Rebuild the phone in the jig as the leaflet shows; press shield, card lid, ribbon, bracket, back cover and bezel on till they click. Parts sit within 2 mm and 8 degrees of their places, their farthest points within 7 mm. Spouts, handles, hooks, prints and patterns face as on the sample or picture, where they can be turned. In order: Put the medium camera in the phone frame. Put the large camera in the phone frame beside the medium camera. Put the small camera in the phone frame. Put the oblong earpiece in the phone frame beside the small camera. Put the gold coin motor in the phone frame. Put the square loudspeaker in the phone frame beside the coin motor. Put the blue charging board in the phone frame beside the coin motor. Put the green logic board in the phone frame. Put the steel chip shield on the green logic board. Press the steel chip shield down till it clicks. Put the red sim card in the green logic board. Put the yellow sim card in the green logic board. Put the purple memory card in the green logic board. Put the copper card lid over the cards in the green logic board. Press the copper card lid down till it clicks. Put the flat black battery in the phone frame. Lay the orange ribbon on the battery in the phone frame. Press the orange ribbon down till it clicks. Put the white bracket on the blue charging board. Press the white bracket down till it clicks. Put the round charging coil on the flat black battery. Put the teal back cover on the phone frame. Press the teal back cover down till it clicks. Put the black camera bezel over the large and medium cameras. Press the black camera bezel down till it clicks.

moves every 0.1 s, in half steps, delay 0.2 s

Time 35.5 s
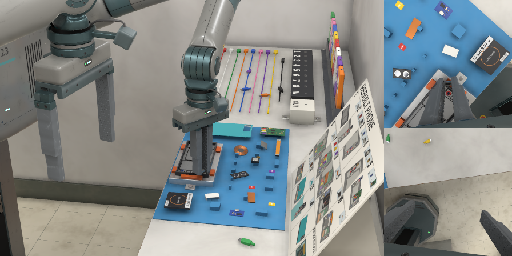C526 R458618461500600500456500410128e383576429 L504684565500600500429501429014e519576639

L470500527498420501500
L477498520500440500500
L486500512500462500500
L491502508
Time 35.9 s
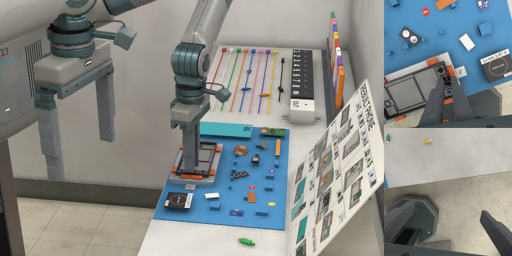C526 R458618461500600500456500410128e383576429 L499684569500600500471500404014e518573641

hold
L498504504
hold
hold
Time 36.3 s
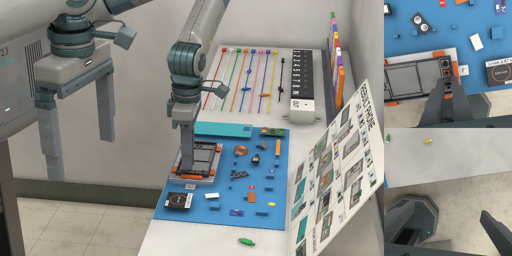C526 R458618461500600500456500410128e383576429 L498684570500600500483500401014e518573641

hold
hold
L498504501500500500509
L498508501
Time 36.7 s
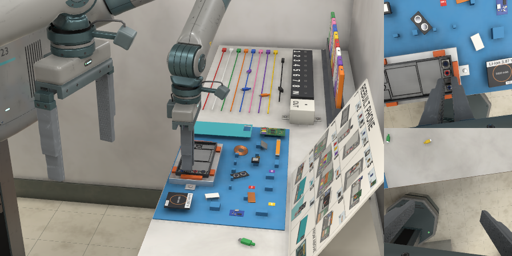C526 R458618461500600500456500410128e383576429 L498684570500600500483500401014e518574640

L500510500
L500508500
hold
L499502503
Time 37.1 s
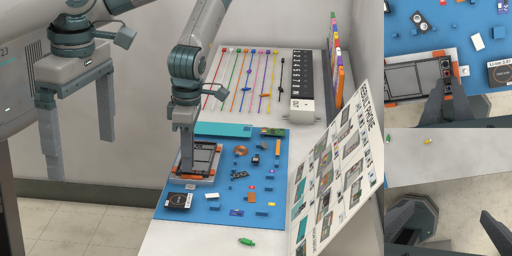C526 R458618461500600500456500410128e383576429 L498686570500600500483500401015e518575640

hold
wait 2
L498498501500500500510
L498498501500500500503
hold
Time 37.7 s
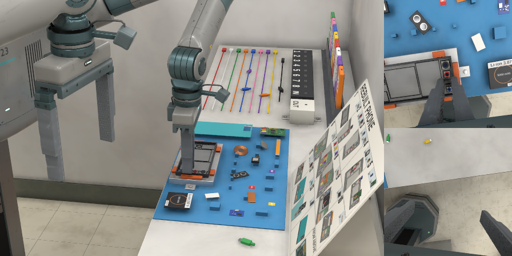C526 R458618461500600500456500410128e383576429 L498686570500600500483500401015e518575640

hold
hold
hold
L506494506500506500500
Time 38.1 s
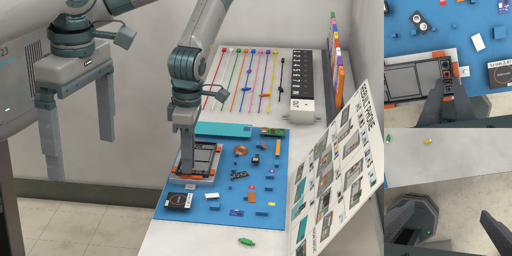C526 R458618461500600500456500410128e383576429 L498686570500600500483500401018e518575640

L515490512500514500500
L539486522500534500500
L562488536500552500500e507536572
L585490549500572500500
L600496557500582500500
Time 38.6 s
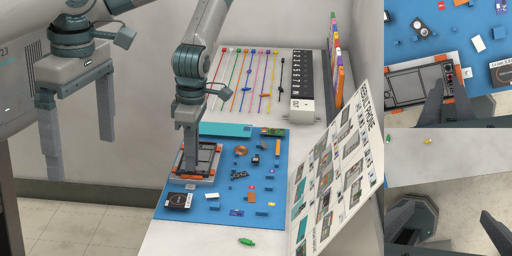C526 R458618461500600500456500410128e383576429 L503685572500600500469500405018e518576645

L607498561500588500500
L610498562500592500500
L610498562500592500500
L607500561500594500500e494524552
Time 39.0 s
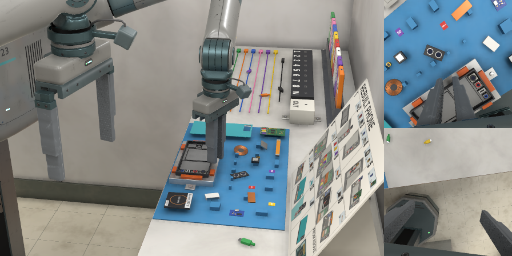C526 R458618461500600500456500410128e383576429 L519684581500600500431500428018e518583659

L605502558499590498500
L598504555501584497500
L577512545501568497500
L555518533501548497500
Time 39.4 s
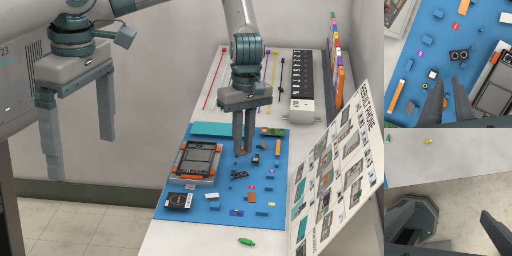C526 R458618461500600500456500410128e383576429 L536685590499600500405499469018e517587668

L531518518501528497500
L514512510
hold
L499502503
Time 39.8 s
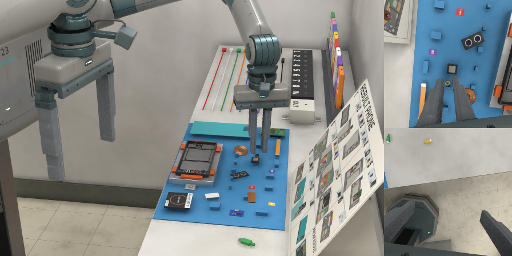C526 R458618461500600500456500410128e383576429 L543687594500600500401500490018e517590670

L498500501500500500500
hold
hold
hold
hold
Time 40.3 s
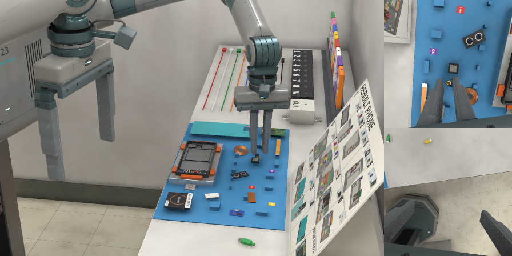C526 R458618461500600500456500410128e383576429 L543688594500600501400500490018e517590670

L497504499
L497512499
L497518499498500501500
L498518501
L498516501
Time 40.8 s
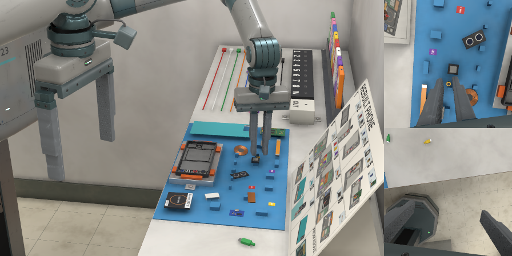C526 R458618461500600500456500410128e383576429 L543689594500600500400500490018e517591669

L497514502
L497510502
L498506501
hold
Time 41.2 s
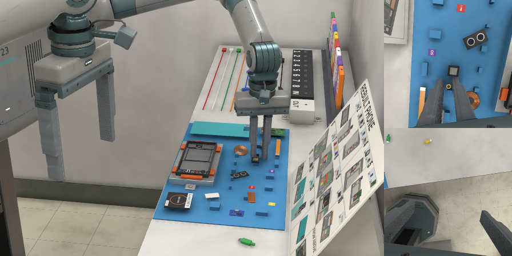C526 R458618461500600500456500410128e383576429 L543692594499600500400499490018e518593669

hold
L498500501
L498500501500500500491
hold
L498498501
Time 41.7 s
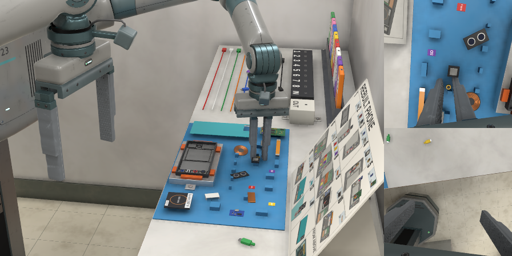C526 R458618461500600500456500410128e383576429 L543693594499600500400499490018e518593669

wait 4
L500496500
hold
L499488498
L499480498e500488493
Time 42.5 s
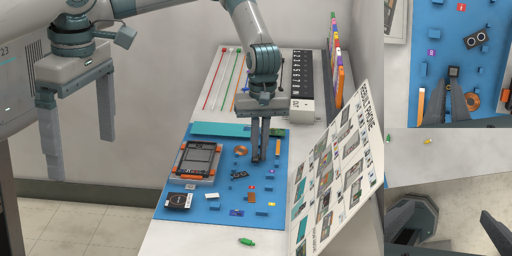C526 R458618461500600500456500410128e383576429 L543693594499600500400499490009e518593669

L497464499e496478498
L492454503
L467456508
L436468516
